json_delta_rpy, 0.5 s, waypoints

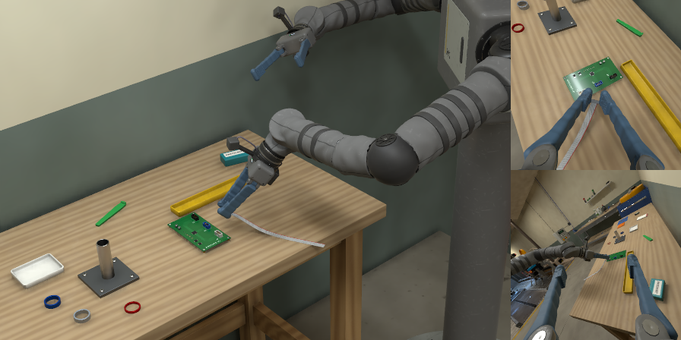R 511 -193 259, 45 88 -11, 79 -46 -41, 124. L 670 151 63, 63 -1 -78, -4 -100 -2, 16. Camera 658 1833 1151, -3 -86 -51, -100 7 -5

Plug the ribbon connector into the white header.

{"right": {"position": {"x": -0.1, "y": -0.1, "z": 0.0}}, "left": {"position": {"x": 2.2, "y": 14.1, "z": -3.3}, "rotation": {"roll": -1.1, "pitch": -9.0, "yaw": 25.5}, "grip": 0.00}}
